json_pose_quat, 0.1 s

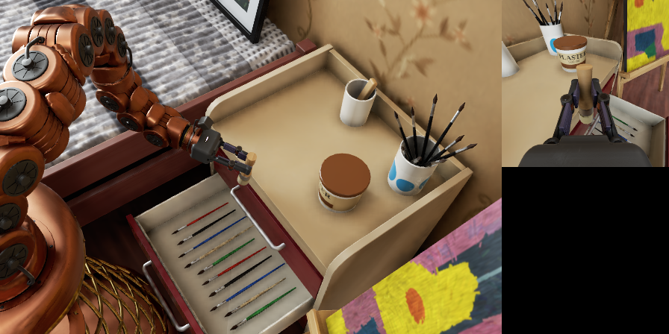R 587 -80 425, 38 -90 -20, -92 -39 0, 19. Camera 113 -528 1369, 41 38 -83, 69 -72 1
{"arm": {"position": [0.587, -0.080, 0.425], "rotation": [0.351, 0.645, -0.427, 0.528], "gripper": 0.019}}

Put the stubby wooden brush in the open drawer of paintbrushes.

{"arm": {"position": [0.558, -0.072, 0.389], "rotation": [0.318, 0.685, -0.461, 0.465], "gripper": 0.000}}
